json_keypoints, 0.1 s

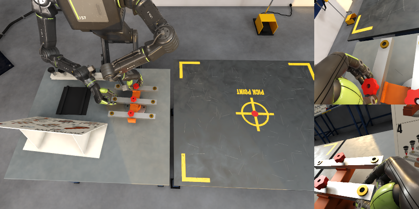R 431 107 81, 2 84 -54, 100 -3 -1, 13, tips 16 26 124, 17 65 125, 6 45 63, -10 43 56, -22 42 51. L 348 217 103, 0 0 -100, 63 -78 0, 26, tips 15 -26 124, 24 -69 126, 5 -66 125, -10 -43 56, -22 -42 51. Base. Camera 897 385 965, -45 -4 -89, -5 100 -3
{"right": {"points": [428.4, 6.3, 146.2, 414.0, 107.6, 81.3, 447.4, 106.7, 81.1], "thumb": [16.4, 26.4, 123.6], "index": [16.7, 64.6, 125.0], "middle": [6.3, 45.0, 62.5], "ring": [-10.5, 43.0, 55.6], "little": [-21.8, 41.5, 51.2]}, "left": {"points": [347.6, 216.7, 223.1, 362.1, 198.8, 103.1, 333.0, 234.5, 103.1], "thumb": [15.1, -26.3, 124.1], "index": [24.4, -68.8, 125.8], "middle": [5.3, -66.0, 125.1], "ring": [-10.5, -42.7, 55.9], "little": [-21.9, -41.8, 51.1]}, "base": [0.0, 0.0, 0.000]}

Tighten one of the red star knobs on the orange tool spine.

{"right": {"points": [428.8, 6.1, 146.2, 420.7, 107.2, 81.2, 441.0, 106.7, 81.1], "thumb": [20.1, 60.3, 109.7], "index": [20.9, 32.5, 109.9], "middle": [6.3, 45.0, 62.4], "ring": [-10.7, 43.3, 55.2], "little": [-20.9, 40.6, 51.9]}, "left": {"points": [348.7, 217.0, 222.8, 368.9, 197.7, 103.1, 329.7, 234.6, 102.6], "thumb": [15.1, -20.3, 124.1], "index": [24.3, -73.8, 125.8], "middle": [5.3, -71.5, 125.1], "ring": [-10.7, -43.1, 55.6], "little": [-21.4, -41.7, 51.1]}, "base": [0.0, 0.1, 0.000]}
